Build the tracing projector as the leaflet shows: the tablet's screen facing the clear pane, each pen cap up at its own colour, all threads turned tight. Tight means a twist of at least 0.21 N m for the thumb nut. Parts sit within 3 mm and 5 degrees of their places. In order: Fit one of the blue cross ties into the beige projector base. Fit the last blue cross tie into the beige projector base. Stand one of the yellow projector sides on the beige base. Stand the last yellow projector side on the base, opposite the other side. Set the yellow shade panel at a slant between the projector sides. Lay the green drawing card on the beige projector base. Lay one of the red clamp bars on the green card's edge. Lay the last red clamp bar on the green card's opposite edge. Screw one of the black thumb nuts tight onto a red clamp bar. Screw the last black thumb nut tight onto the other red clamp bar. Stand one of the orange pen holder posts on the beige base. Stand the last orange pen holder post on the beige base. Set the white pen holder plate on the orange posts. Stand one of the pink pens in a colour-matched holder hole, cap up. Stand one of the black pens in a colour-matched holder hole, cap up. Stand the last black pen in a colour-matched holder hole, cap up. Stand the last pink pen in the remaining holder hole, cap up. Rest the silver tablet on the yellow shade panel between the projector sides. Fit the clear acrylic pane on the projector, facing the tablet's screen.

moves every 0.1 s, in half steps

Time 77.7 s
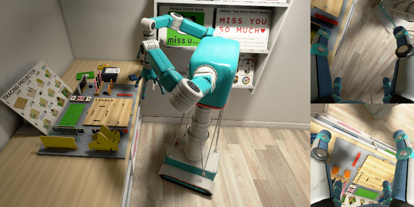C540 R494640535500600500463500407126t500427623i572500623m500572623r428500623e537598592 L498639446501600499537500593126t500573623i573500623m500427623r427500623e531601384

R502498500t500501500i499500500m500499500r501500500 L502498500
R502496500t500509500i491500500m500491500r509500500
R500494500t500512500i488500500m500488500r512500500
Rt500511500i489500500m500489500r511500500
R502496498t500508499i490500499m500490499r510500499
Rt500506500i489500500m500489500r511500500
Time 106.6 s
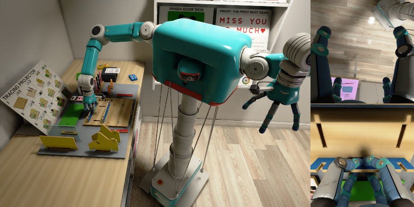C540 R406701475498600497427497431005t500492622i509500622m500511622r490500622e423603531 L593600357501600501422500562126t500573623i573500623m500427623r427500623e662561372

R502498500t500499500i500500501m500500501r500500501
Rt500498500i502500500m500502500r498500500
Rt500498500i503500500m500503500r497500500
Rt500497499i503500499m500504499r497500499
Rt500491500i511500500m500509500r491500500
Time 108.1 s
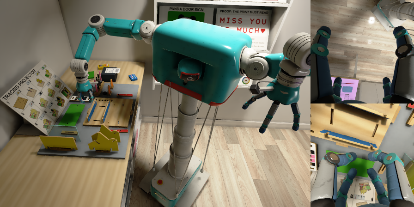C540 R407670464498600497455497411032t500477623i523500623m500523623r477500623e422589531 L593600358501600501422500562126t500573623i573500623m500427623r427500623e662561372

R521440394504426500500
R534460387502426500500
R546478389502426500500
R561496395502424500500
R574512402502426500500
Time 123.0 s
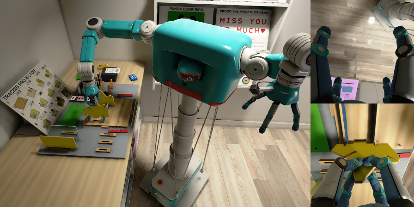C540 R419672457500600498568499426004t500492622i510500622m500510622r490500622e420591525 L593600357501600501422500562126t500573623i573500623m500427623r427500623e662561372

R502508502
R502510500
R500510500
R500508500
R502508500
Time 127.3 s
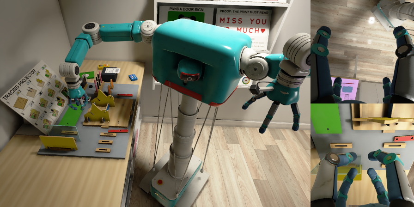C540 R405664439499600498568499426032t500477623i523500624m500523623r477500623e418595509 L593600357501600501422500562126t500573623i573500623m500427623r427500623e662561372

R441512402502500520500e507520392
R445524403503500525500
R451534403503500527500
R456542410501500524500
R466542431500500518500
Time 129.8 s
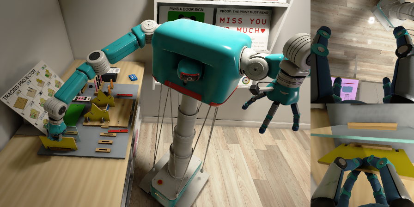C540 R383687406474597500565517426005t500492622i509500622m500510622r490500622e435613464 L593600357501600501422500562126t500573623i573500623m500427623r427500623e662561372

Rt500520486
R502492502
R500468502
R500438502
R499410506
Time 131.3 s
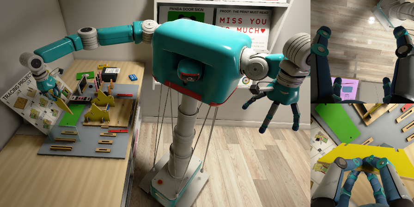C540 R381648440516598511508510401005t500492622i509500622m500510622r490500622e420592490 L593600357501600501422500562126t500573623i573500623m500427623r427500623e662561372

R513528594525556473500
R522538589529556473500
R526544588531554474500
R532550586535552474500e504532519
R538556583537550476500
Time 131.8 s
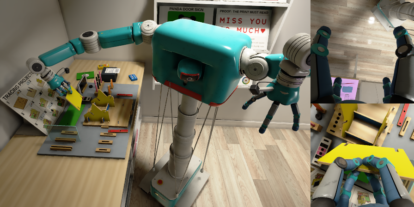C540 R387659464548585520466539415005t500492622i509500622m500510622r490500622e419600496 L593600357501600501422500562126t500573623i573500623m500427623r427500623e662561372

R538550569534540482500
R532540548526528487500
R519522524513514493500
R509504507504504497500
R502496500
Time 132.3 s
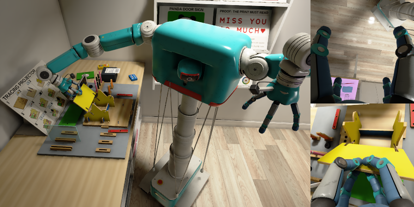C540 R394668475562575523453559434005t500492622i509500622m500510622r490500622e420607500 L593600357501600501422500562126t500573623i573500623m500427623r427500623e662561372

hold
hold
hold
R504502500496498503500
R506506501493498505500
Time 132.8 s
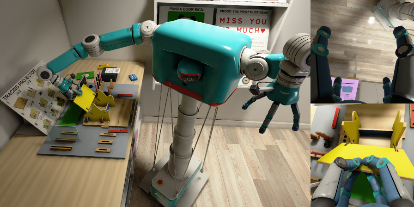C540 R395669475560576523453557432005t500492622i509500622m500510622r490500622e420606501 L593600357501600501422500562126t500573623i573500623m500427623r427500623e662561372

R506504503494498503500
hold
R502500500
R506502499
R508506501
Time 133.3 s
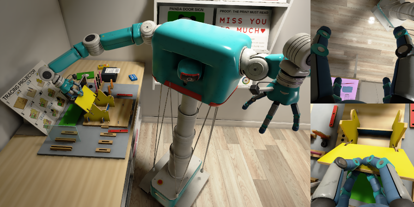C540 R396670475560577521453555431005t500492622i509500622m500510622r490500622e420606504 L593600357501600501422500562126t500573623i573500623m500427623r427500623e662561372

R508506503t500519487m500469475r530501476
R508506501
R508506499
R508506499
R508506501
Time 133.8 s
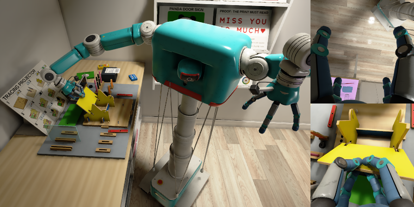C540 R398673475560577521453555431005t500492622i509500622m500510622r490500622e420607505 L593600357501600501422500562126t500573623i573500623m500427623r427500623e662561372

R508506501
R508506501
R508506501
R508506501
R508506501
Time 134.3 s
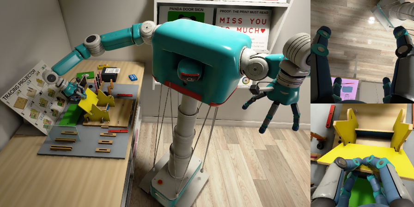C540 R400675475560577521453555431005t500492622i509500622m500510622r490500622e420608506 L593600357501600501422500562126t500573623i573500623m500427623r427500623e662561372

R508506501
R508506501
R508506501
R508508501
R508508501i470501475r530501476
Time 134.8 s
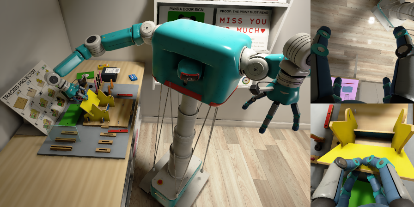C540 R402678475560577521453555431005t500492622i509500622m500510622r490500622e421609508 L593600357501600501422500562126t500573623i573500623m500427623r427500623e662561372

R508508501
R508506501
R508506501500500502500
R508506501
R508506501
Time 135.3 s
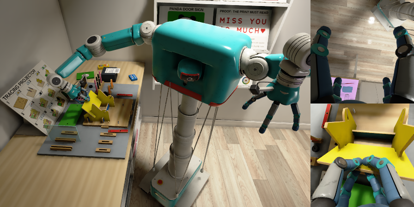C540 R404680475559578521453555431005t500492622i509500622m500510622r490500622e421610509 L593600357501600501422500562126t500573623i573500623m500427623r427500623e662561372

R506506501
R504504500
R502502500
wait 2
R502500500t500514491i477501484m500477483r523501484
Rt500504498i493500496m500492496r507500496
R500500500t500499500i501500500m500501500r499500500
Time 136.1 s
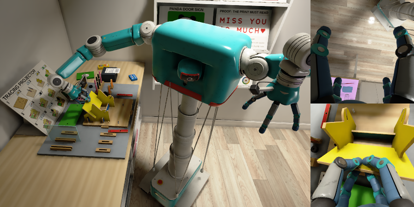C540 R404681475559578521453555431006t500491622i509500622m500511622r489500622e421611509 L593600357501600501422500562126t500573623i573500623m500427623r427500623e662561372

Rt500498500i502500500m500502500r498500500
Rt500497500i503500500m500503500r497500500
Rt500496500i505500500m500504500r496500500
Rt500489500i512500500m500511500r489500500
Rt500488500i512500500
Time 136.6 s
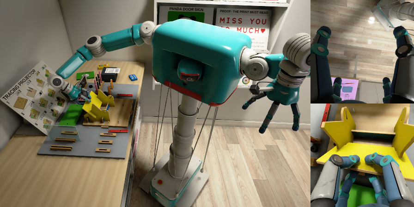C540 R404681475559578521453555431022t500482622i517500622m500518623r482500623e421611509 L593600357501600501422500562126t500573623i573500623m500427623r427500623e662561372

Rt500492500i508500500m500507500r493500500
Rt500497501i503500501
R488480497t500492501i509500501m500509501r491500501
R471458490t500484501i517500501m500517501r483500501
R455444493503510510500t500477500i524500500m500524500r476500500
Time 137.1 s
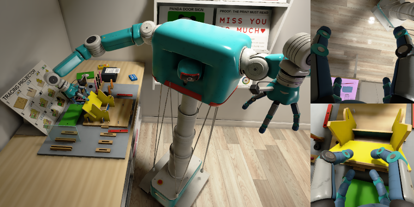C540 R400675473559578521452555431052t500466624i532500624m500532624r468500624e421609507 L593600357501600501422500562126t500573623i573500623m500427623r427500623e662561372

R444442497507522525500t500474500i527500500m500527500r473500500
R437458505510530535500t500477499i525500499m500525499r475500499
R437482506510536537500e495470509
R441516501507542541500i509500499
R446546498506548547500t500497500
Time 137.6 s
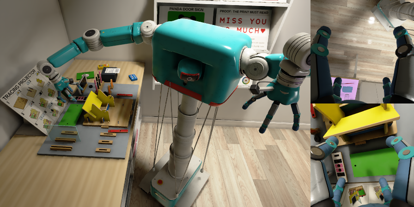C540 R383672473535593512417537458106t500440623i560500623m500560623r440500623e419602509 L593600357501600501422500562126t500573623i573500623m500427623r427500623e662561372

R456570497502554549500m500501500r499500500
R468584496498558548500
R482586496493554543500
R492580497492544535500
R498552498493528523500
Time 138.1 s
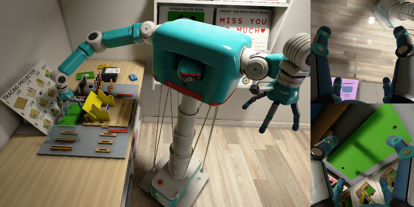C540 R376694472502600501400502501108t500439623i561500623m500561623r439500623e421608517 L593600357501600501422500562126t500573623i573500623m500427623r427500623e662561372

hold
hold
R500496502
Ri504500500r496500500
Ri506500499r495500500
Ri514500495r486500495
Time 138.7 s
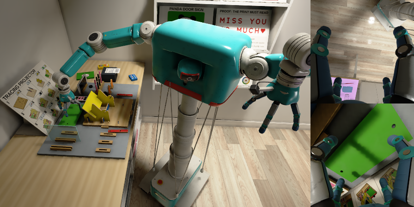C540 R376695472500600500400500504108t500439623i563500623m500561623r437500623e421609518 L593600357501600501422500562126t500573623i573500623m500427623r427500623e662561372

Ri514500495r486500495
Ri514500494r486500494
Ri513500494r486500494
Ri510500495r489500495
Ri508500496r491500496
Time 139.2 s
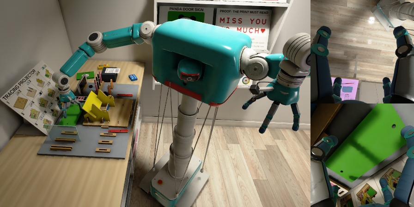C540 R376695472500600500400500504108t500439623i582500615m500561623r417500616e421609518 L593600357501600501422500562126t500573623i573500623m500427623r427500623e662561372

Ri506500497r493500496
Ri505500498r494500496
Ri504500498r494500497
Ri504500498
Ri504500498r496500498
Ri502500499r496500497
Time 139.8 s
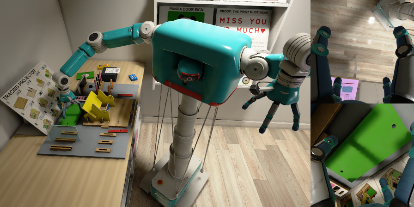C540 R376695472500600500400500504108t500439623i592500611m500561623r406500610e421609518 L593600357501600501422500562126t500573623i573500623m500427623r427500623e662561372

R500504500i502500498r496500496
R498514500498502500500i503500498r496500497
R498526500i502500499
R500534500
R500534500i502500498
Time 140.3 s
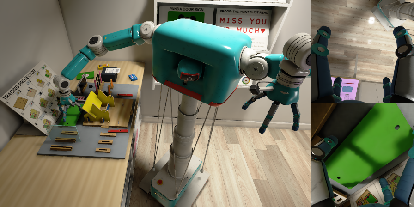C540 R375702471500600499400500505108t500439623i594500609m500561623r401500606e422613515 L593600357501600501422500562126t500573623i573500623m500427623r427500623e662561372

R500530500i503500498r499500499
R502522500
R502516500500500500500
R500508500i501500499r499500499
Ri501500499
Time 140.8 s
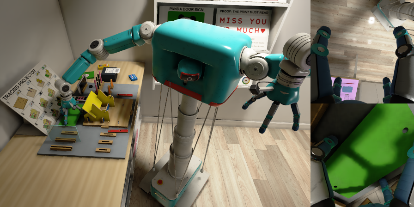C540 R375707471500600499400500505108t500439623i597500607m500561623r400500605e423617512 L593600357501600501422500562126t500573623i573500623m500427623r427500623e662561372

hold
Rr499500499
Rt500503500m500497500
Rt500506501m500493501
Rt500506501r499500499
Rt500506500m500494500
Rm500496500
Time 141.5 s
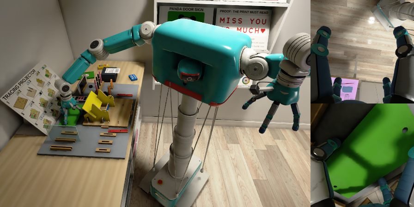C540 R375707471500600499400500505097t500445624i598500606m500556623r399500604e423617512 L593600357501600501422500562126t500573623i573500623m500427623r427500623e662561372

Rm500495500
Rt500505500m500493501
Rt500506500m500492501
Rt500507500m500492501
Rt500508500
Rt500510501
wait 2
R502464500e490470513
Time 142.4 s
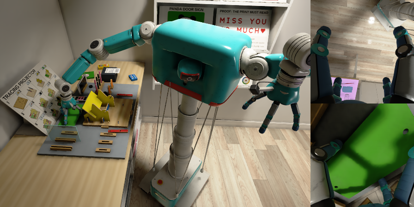C540 R375706471500600499400500505095t500448624i598500606m500557624r399500603e423617512 L593600357501600501422500562126t500573623i573500623m500427623r427500623e662561372

R504428500
R508404497
R519398492
R530396485
R542404483
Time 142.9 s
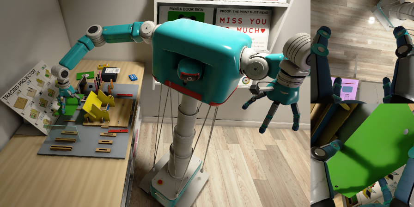C540 R380681469500600499400500505095t500448624i598500606m500557624r399500603e420601522 L593600357501600501422500562126t500573623i573500623m500427623r427500623e662561372

R555410478
R565418476
R576430473500500500500e502456516
R584440472e503462510 Le500500500
R590450473
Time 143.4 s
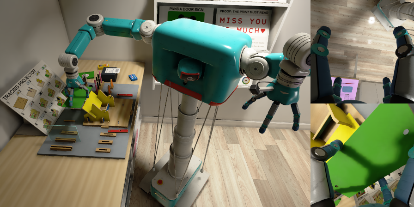C540 R400662462499600500400499505095t500448624i598500606m500557624r399500603e421588528 L593600357501600501422500562126t500573623i573500623m500427623r427500623e662561372

R596460473
R597468477
R603478480
R606488487
R606498493
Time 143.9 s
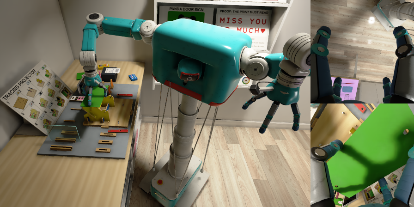C540 R428657457499600500400499504095t500448624i598500606m500557624r399500603e421586527 L593600357501600501422500562126t500573623i573500623m500427623r427500623e662561372

R602512504
R599528518
R585544530
R570560541e501530506
R549574546
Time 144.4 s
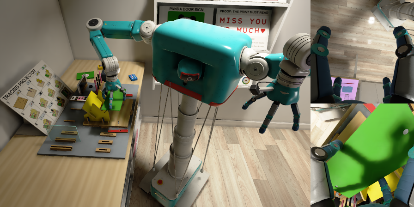C540 R450669464500600500400500504095t500448624i598500606m500557624r399500603e421593526 L593600357501600501422500562126t500573623i573500623m500427623r427500623e662561372

R533586546
R517594540
R508598533
R504594521
R501582512
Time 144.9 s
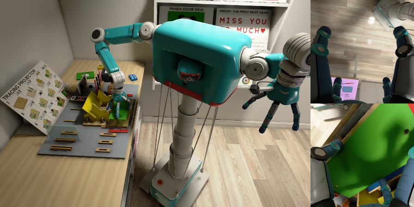C540 R453694472500600501400500505095t500448624i598500606m500557624r399500603e423607529 L593600358501600501422500562126t500573623i573500623m500427623r427500623e662561372

R499548506
hold
hold
hold
hold
R497504506
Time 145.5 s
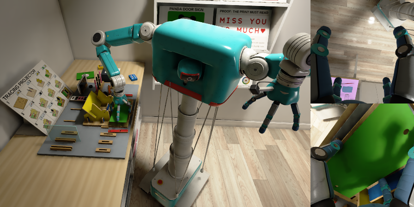C540 R453699472500600500400500504095t500448624i598500606m500557624r399500603e424611529 L593600357501600501422500562126t500573623i573500623m500427623r427500623e662561372

R493510511498502500500
hold
R498500504500500500500
R500502500
R502508500
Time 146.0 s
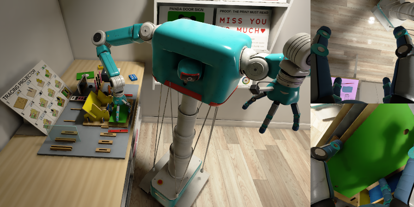C540 R452701474500600500400500505095t500448624i598500606m500557624r399500603e425611530 L593600357501600501422500562126t500573623i573500623m500427623r427500623e662561372

R502514500
R500514502e501508492
R500512502e499504494
R500506500
hold
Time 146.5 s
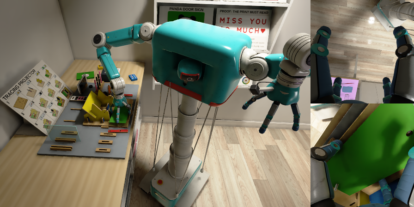C540 R452704474500600500400500505095t500448624i599500606m500557624r399500603e425612529 L593600357501600501422500562126t500573623i573500623m500427623r427500623e662561372

R500502502t500501498m500495500
Rt500499498i499500501m500493501
Rt500498498i498500502m500492501
Rt500493500m500500501
Rt500495500m500503500
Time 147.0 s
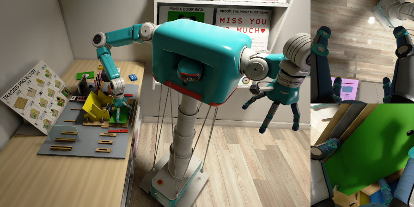C540 R452704474500600499400500505100t500443622i599500606m500557624r399500603e425612529 L593600357501600501422500562126t500573623i573500623m500427623r427500623e662561372

Rt500497501m500505500
Rt500498501m500507499
Rm500505500
hold
Rt500501500i498500502m500501500
Rt500501500
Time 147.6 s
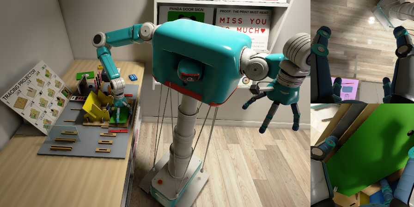C540 R452704474500600499400500505109t500440623i599500605m500564624r399500603e425612529 L593600357501600501422500562126t500573623i573500623m500427623r427500623e662561372

hold
Ri498500501
hold
Ri498500502
Ri499500501
R500498502i500500501
R500490502i499500501
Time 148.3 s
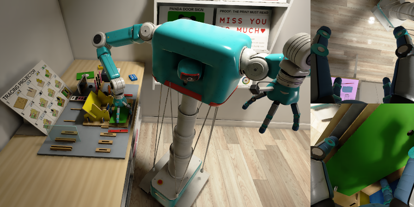C540 R452704474500600499400500505109t500440623i599500606m500564624r399500603e425612529 L593600358501600501422500562126t500573623i573500623m500427623r427500623e662561372

R500482500
R500474500i499500500
R500470500t500499500
R502474500i501500499m500501500
R502480500
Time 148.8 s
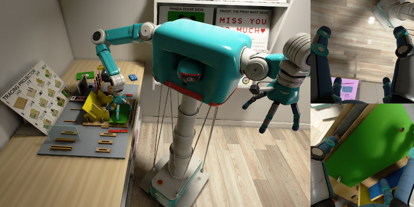C540 R452698474500600500400500505110t500440623i596500608m500564624r399500603e424609530 L593600357501600501422500562126t500573623i573500623m500427623r427500623e662561372

Rt500499500
hold
R500498500
hold
R502496498t500494500i475500516m500505500r524500517
R512490483t500491500i472500517r532500520
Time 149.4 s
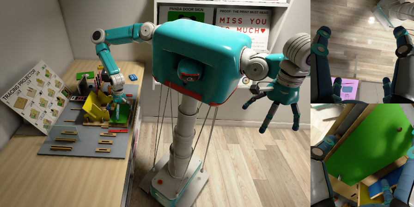C540 R452697473500600500400500505118t500436623i589500614m500567624r408500612e424608530 L593600358501600501422500562126t500573623i573500623m500427623r427500623e662561372

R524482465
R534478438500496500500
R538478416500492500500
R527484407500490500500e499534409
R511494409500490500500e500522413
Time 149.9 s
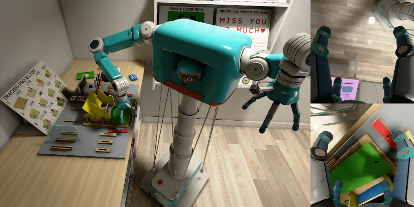C540 R460693454500600500400500499126t500430623i570500623m500570624r430500623e423616514 L593600357501600501422500562126t500573623i573500623m500427623r427500623e662561372

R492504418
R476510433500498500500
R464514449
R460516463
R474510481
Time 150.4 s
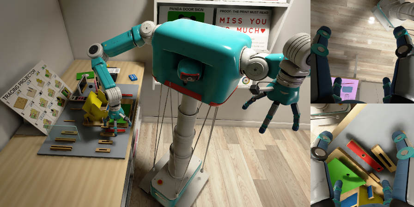C540 R452696439500600500400500497126t500430623i570500623m500570624r430500623e424619501 L593600357501600501422500562126t500573623i573500623m500427623r427500623e662561372

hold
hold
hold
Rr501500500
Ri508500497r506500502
